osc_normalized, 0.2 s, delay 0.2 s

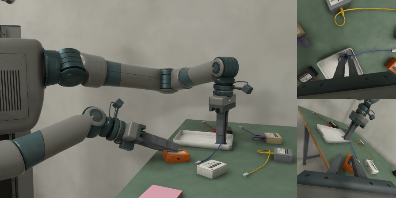R 368 474 31, 17 91 -37, 93 -2 37, 41. L 360 684 17, -1 0 -100, 48 -88 0, 13. Camera 1159 -20 323, -88 46 -15, 46 89 1

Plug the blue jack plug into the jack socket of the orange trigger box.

[0.000, 0.000, 0.000, 0.000, 0.000, 0.000, 0.39, 0.000, -0.001, 0.000, 0.011, -0.005, 0.000, 1.00]
